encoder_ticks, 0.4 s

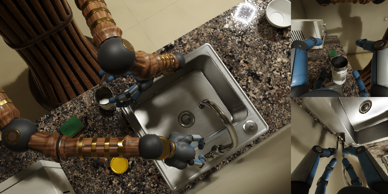R joints 1 83 -81 60 79 -56 -44, 875 277 1128, 33 53 -78, -31 84 44, 33, tips 0 -27 179, 27 0 179, 0 26 179, -26 0 179. L joints -13 108 143 115 -103 -114 -55, 482 135 1085, -18 -97 -17, -71 1 71, 146, tips 0 81 179, 84 0 179, 0 -84 179, -84 0 179. Torso joints 393. Camera 836 61 2300, -20 14 -97, 53 85 1
2055,2997,1131,2733,2946,1411,1542,33,0,-27,179,27,0,179,0,26,179,-26,0,179,1904,3276,3674,3362,876,753,1423,146,0,81,179,84,0,179,0,-84,179,-84,0,179,393

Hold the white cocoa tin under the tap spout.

2055,2997,1132,2735,2946,1411,1543,33,0,-27,179,27,0,179,0,26,179,-26,0,179,1901,3206,3715,3326,927,778,1403,137,0,80,179,76,0,179,0,-76,179,-76,0,179,392
